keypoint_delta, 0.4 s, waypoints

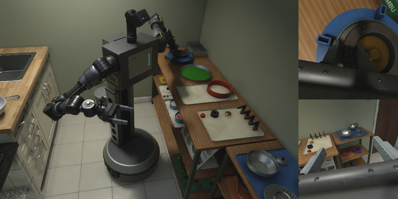R -90 734 798, 98 7 -17, -16 -14 -98, 110. L 300 976 2103, 34 77 53, 85 -1 -52, 42. Base. Camera 1061, 2 62 79, 100 -2 0

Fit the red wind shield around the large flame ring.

R500500500 L503480495502500498503501499 B500500500
